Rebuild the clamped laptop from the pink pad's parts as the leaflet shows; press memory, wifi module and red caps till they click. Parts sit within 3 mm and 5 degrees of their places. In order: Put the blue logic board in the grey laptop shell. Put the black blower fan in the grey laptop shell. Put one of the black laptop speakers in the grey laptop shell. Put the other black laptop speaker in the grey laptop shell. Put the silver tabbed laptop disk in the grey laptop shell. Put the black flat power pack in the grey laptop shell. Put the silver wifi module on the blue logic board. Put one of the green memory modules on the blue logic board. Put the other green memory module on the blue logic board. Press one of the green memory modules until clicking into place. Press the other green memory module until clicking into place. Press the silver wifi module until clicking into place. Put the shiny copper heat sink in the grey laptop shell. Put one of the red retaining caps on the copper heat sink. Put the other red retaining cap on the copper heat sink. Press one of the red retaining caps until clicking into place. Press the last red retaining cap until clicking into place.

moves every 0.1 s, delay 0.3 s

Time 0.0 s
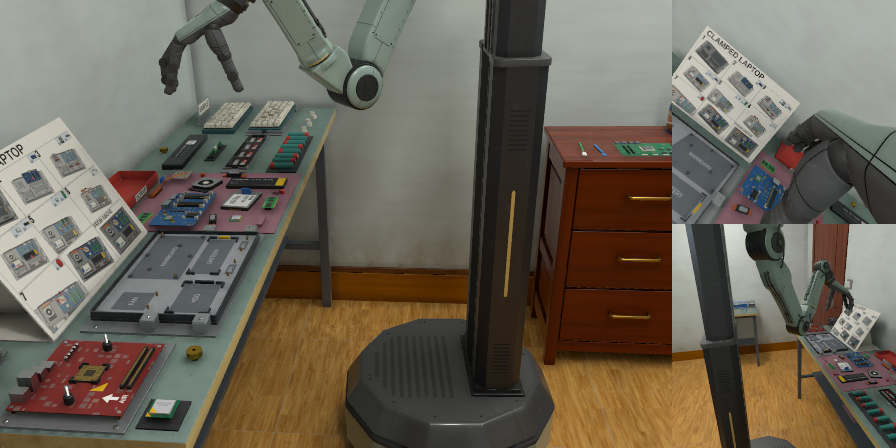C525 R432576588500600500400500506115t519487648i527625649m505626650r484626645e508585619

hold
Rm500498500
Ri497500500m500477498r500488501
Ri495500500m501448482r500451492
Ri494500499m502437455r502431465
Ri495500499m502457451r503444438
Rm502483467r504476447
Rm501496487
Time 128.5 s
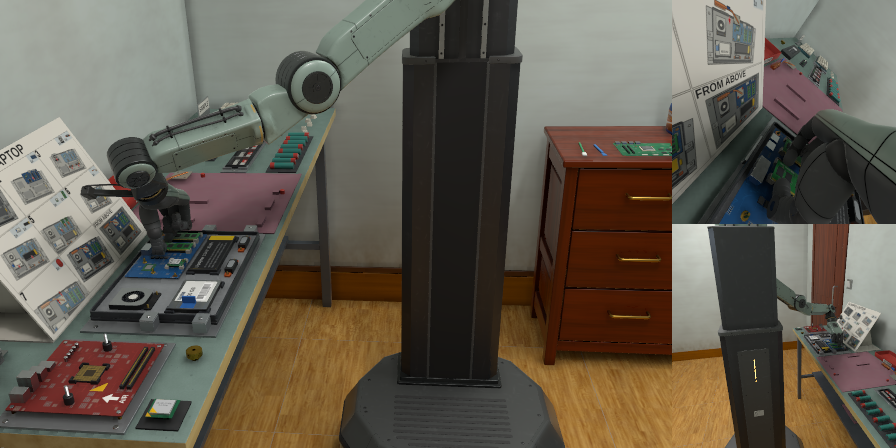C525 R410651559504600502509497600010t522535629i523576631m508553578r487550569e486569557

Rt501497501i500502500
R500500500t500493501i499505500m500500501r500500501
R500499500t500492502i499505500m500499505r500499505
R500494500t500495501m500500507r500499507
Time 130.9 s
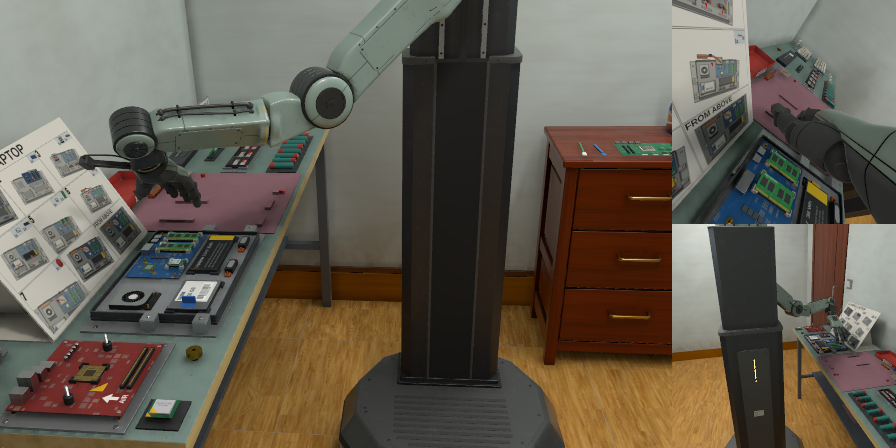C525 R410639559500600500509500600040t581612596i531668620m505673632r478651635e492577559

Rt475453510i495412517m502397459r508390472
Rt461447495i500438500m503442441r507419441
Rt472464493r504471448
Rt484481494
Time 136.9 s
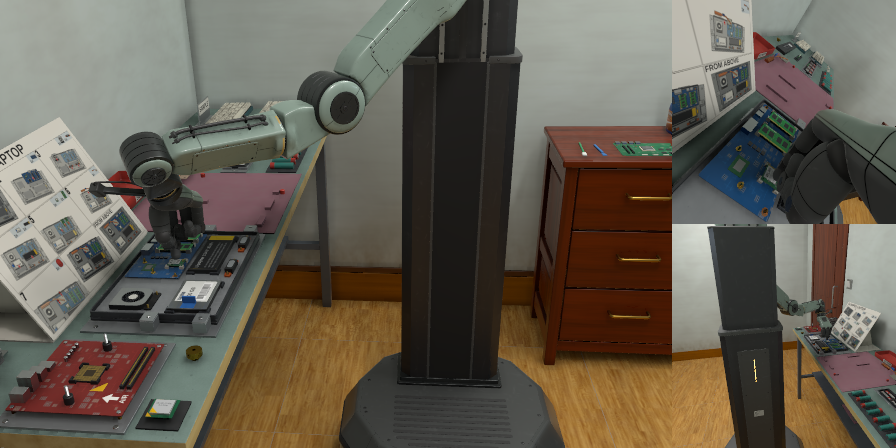C525 R420644540500600500510500600000t527553596i523558649m508552590r487548579e496577550

R500519499
R500521499
R499522499i500502501
R499523498
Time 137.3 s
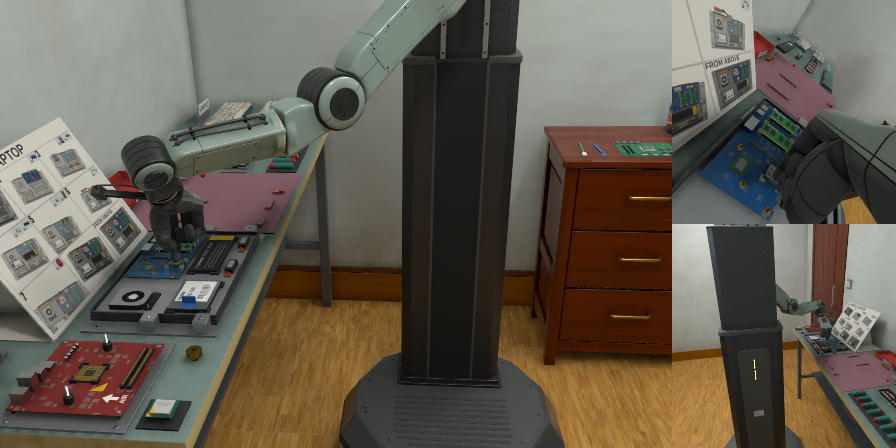C525 R420646540499600500510500600000t527553596i523557649m508552590r487548580e495576549

Ri499503501
Ri499504501
hold
R499522499
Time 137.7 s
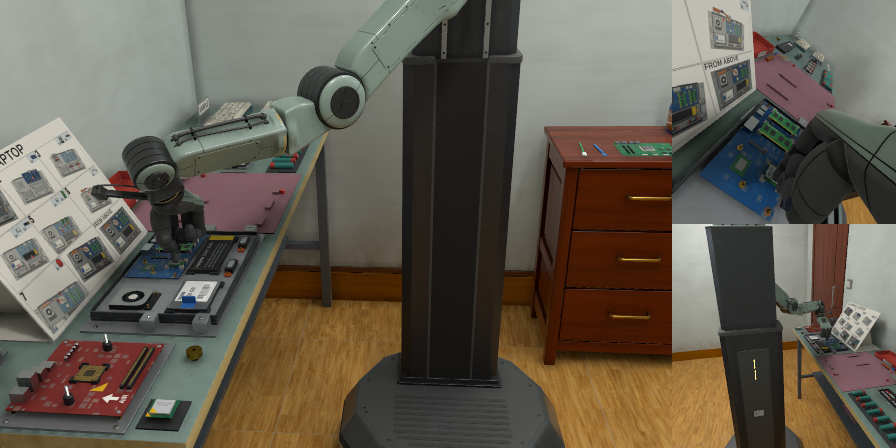C525 R420646540498600500510500599000t527553596i523556648m508552590r487548579e495576549

R499517500i499503501
R500511500
R500503500i499504501
R499495500i499505502
R499489504500498499500
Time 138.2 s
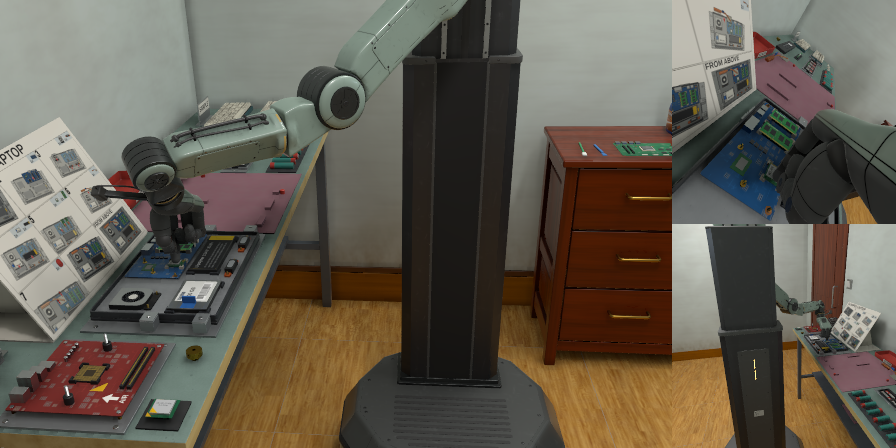C525 R420646539498600501510500599000t527552597i523556648m508552590r487548580e495576549

R499485507i500501500
R500490506500499500500i500498499
Ri500497499
Ri501497499
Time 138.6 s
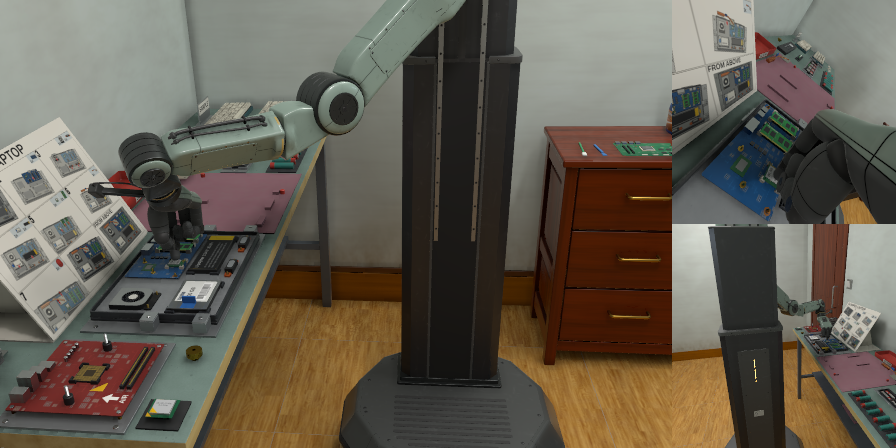C525 R419644540500600500508500600000t527553596i523560650m508552590r487548579e496578550

hold
Ri500499500
Rt500500509i498510503
Rt497490535i496532506
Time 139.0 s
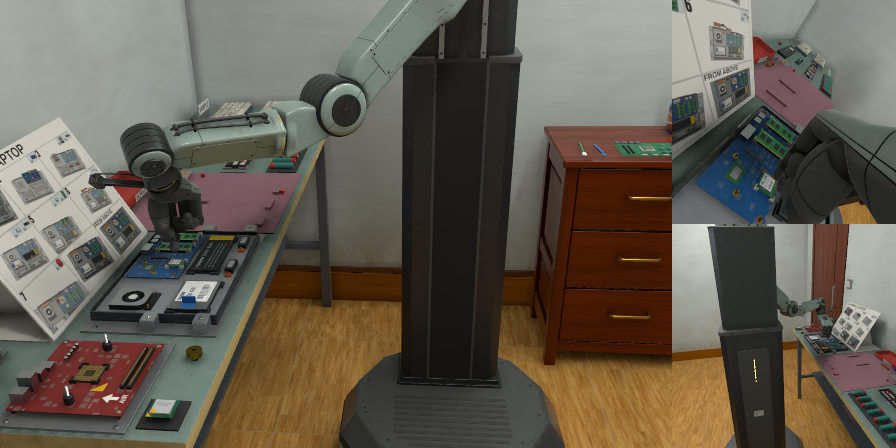C525 R419641541500600500508500600000t527553596i523557649m508552590r487548579e497579551

Rt494462550i496551502
Rt493441538i498550498
Rt496449515i500538494
Rt498471499
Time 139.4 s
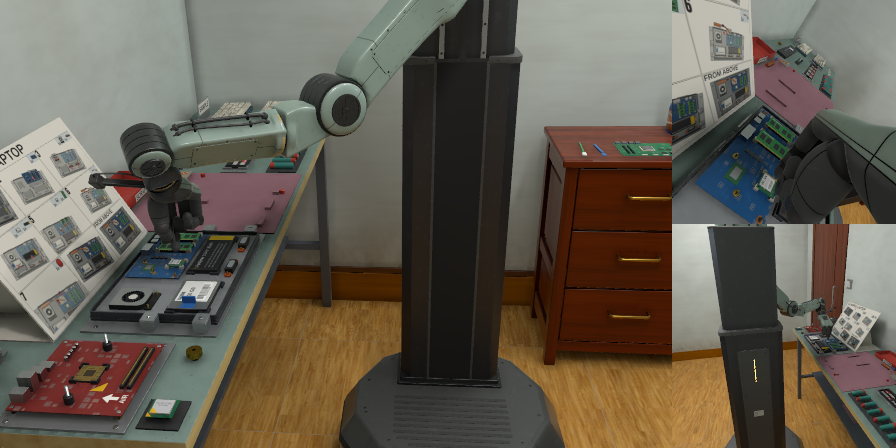C525 R419641541500600500508500600000t526552611i521569652m508552590r487548580e497579551

R500500500t500489498
hold
hold
R499491506500498500500t500506501i500499500
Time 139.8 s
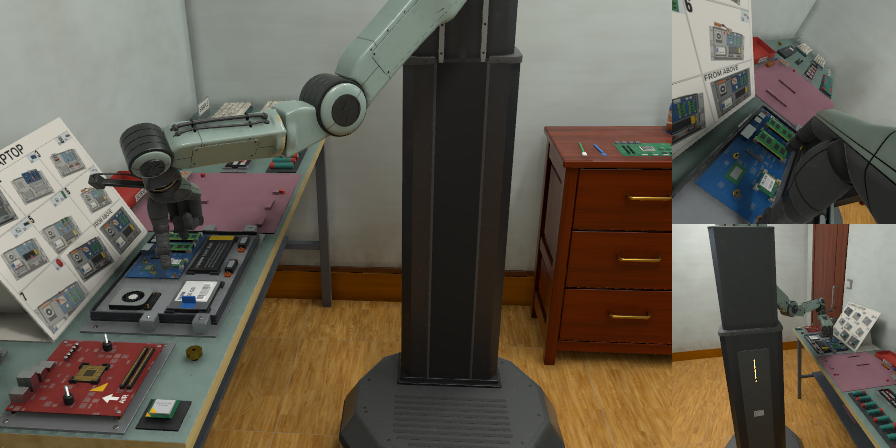C525 R419641541500600500508500600074t520492649i520618650m508552590r487548580e497579551

R496483514501495500500t500509501i500496500
R492484527502491500500t500511501i500494500
R489489540503487500500t499511500i499495498
R486493550503483500500t499511500
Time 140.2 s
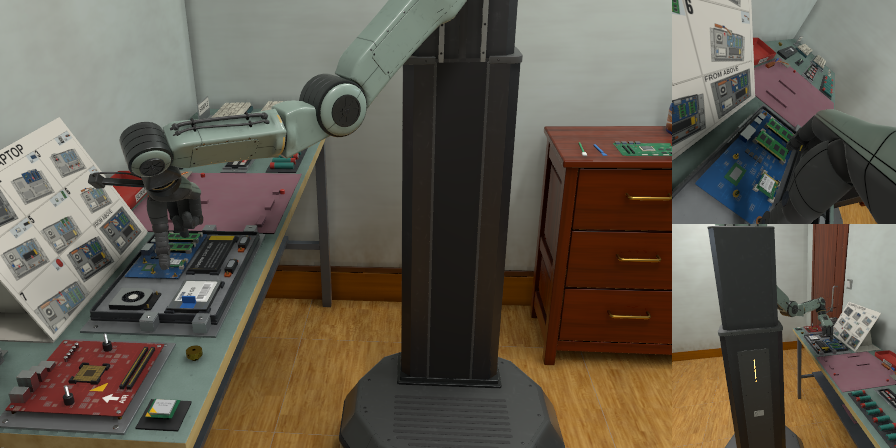C525 R419640542500600500506500600077t520489648i520618650m508552590r487548579e497580552

R484495557504481501500t500510500
R483497560504480502500t500509496i500498499
R483498560504479502500t501510489i500493500
R484498561505479502500t501510484i500490495
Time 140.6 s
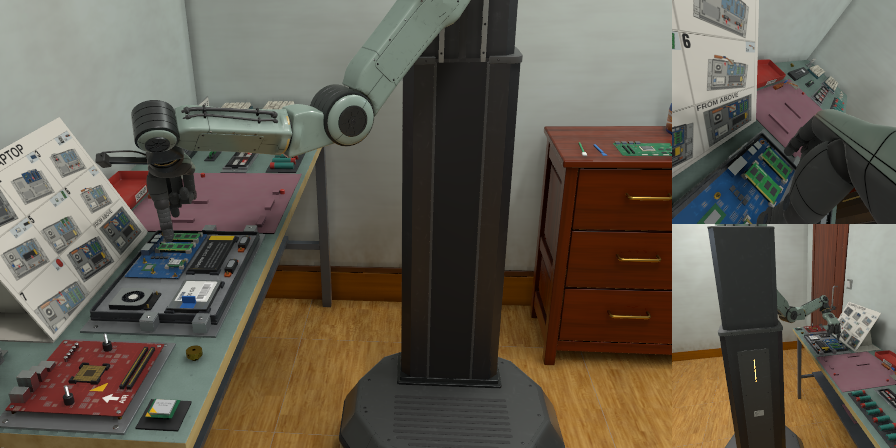C525 R414634558500600504487496599057t519504649i519608651m508552590r487548579e501587561

R484499561505480503500i501490490
R483501561504480503500t502506491i502491485
R483502561503479504500t501507495i502492486
R483502561503479504500t501509497i502491492
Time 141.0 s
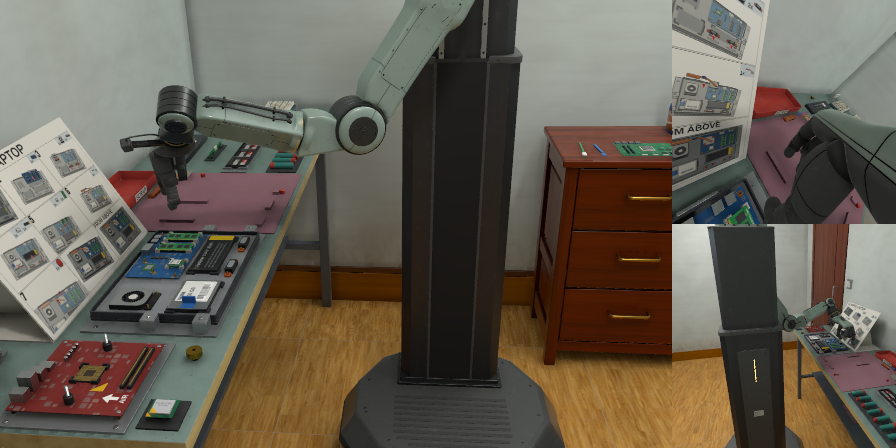C525 R408633582497600508461492592042t520517641i519603649m508552590r487548579e508596575

R484503561503480504500t500509499i501491497
R483504561503480505500t500506500i501490500
R483506561502480505500i501495500
R484507558502480505500t501503500i501495500
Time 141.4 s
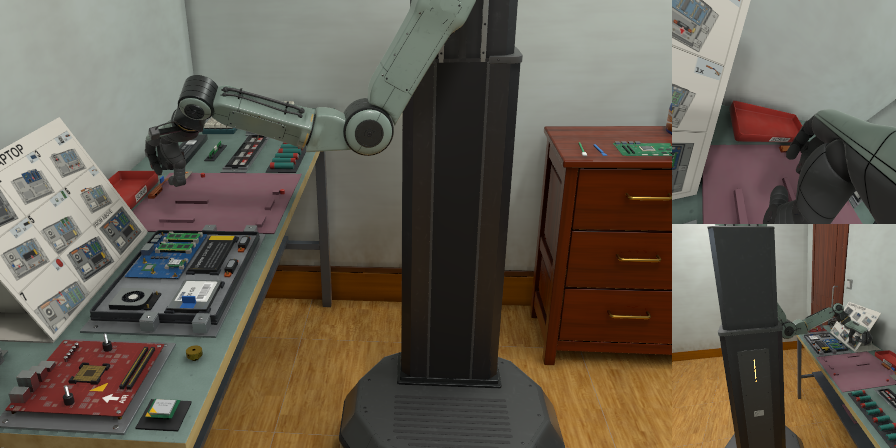C525 R400633612490599512432485572024t522527629i522588631m508552590r487548579e514600588

R485507555502481505500i500499500
R486508551501483504500t500498499i500496499m500500498r500501499
R487511547500485504500t500498500i500497500m500500499r500501500
R490514537500488504500t500502500m500500501
